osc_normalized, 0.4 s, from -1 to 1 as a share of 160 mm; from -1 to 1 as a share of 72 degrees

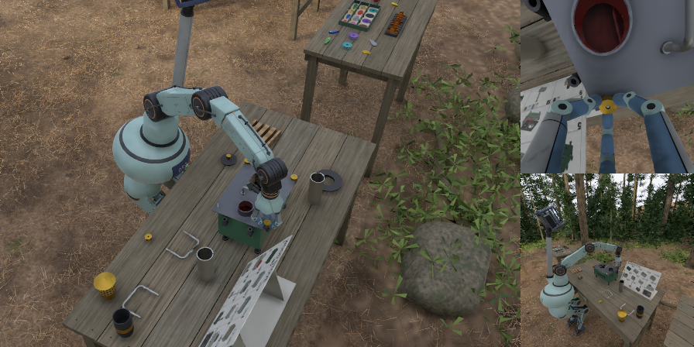R 560 -280 192, 0 0 -100, 74 67 -1, 22, tips 0 -18 146, 17 8 146, -17 10 146. Base. Camera 955 -1329 1575, -27 65 -71, 90 42 5

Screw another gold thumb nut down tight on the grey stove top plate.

[-0.003, 0.003, 0.003, 0.000, 0.001, -0.644, 0.91, 0.000, 0.020, -0.013, -0.024, -0.003, -0.015, 0.019, -0.012, -0.015, 0.000, 0.000, 0.000]
